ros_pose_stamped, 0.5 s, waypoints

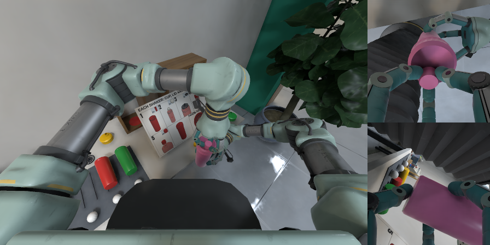R 352 -87 925, -63 78 -2, -1 1 100, 56, tips 0 -32 146, 33 18 146, -33 19 146. L 334 -87 1077, 0 -1 -100, 85 -52 1, 20, tips 0 18 145, 16 -8 146, -16 -9 146. Base. Head 0 48. Camera 106 -2 1446, 67 0 -75, 0 -100 0
right_pose: {position: {x: 0.3523, y: -0.0875, z: 0.9252}, orientation: {x: 0.237, y: -0.672, z: -0.662, w: 0.232}}
right_gripper: {position: 0.0563}
right_thumb: {thumb_x: 0.0000, thumb_y: -0.0323, thumb_z: 0.1464}
right_index: {index_x: 0.0331, index_y: 0.0185, index_z: 0.1458}
right_middle: {middle_x: -0.0334, middle_y: 0.0186, middle_z: 0.1457}
left_pose: {position: {x: 0.3341, y: -0.0870, z: 1.0768}, orientation: {x: 0.873, y: 0.488, z: -0.003, w: 0.006}}
left_gripper: {position: 0.0196}
left_thumb: {thumb_x: 0.0000, thumb_y: 0.0179, thumb_z: 0.1453}
left_index: {index_x: 0.0156, index_y: -0.0084, index_z: 0.1457}
left_middle: {middle_x: -0.0155, middle_y: -0.0086, middle_z: 0.1457}
base: {forward: 0.0000, left: 0.0000, turn_left: 0.000}
head: {pan: 0.000, tilt: 0.838}

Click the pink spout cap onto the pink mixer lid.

right_pose: {position: {x: 0.3524, y: -0.0871, z: 0.9272}, orientation: {x: 0.237, y: -0.671, z: -0.663, w: 0.232}}
right_gripper: {position: 0.0411}
right_thumb: {thumb_x: 0.0000, thumb_y: -0.0236, thumb_z: 0.1436}
right_index: {index_x: -0.0014, index_y: 0.0112, index_z: 0.1312}
right_middle: {middle_x: 0.0006, middle_y: 0.0114, middle_z: 0.1333}
left_pose: {position: {x: 0.3341, y: -0.0860, z: 1.0707}, orientation: {x: 0.873, y: 0.488, z: -0.003, w: 0.005}}
left_gripper: {position: 0.0048}
left_thumb: {thumb_x: 0.0000, thumb_y: -0.0011, thumb_z: 0.1353}
left_index: {index_x: -0.0084, index_y: 0.0061, index_z: 0.1290}
left_middle: {middle_x: 0.0086, middle_y: 0.0050, middle_z: 0.1293}
base: {forward: -0.0001, left: 0.0000, turn_left: 0.000}
head: {pan: 0.002, tilt: 0.838}
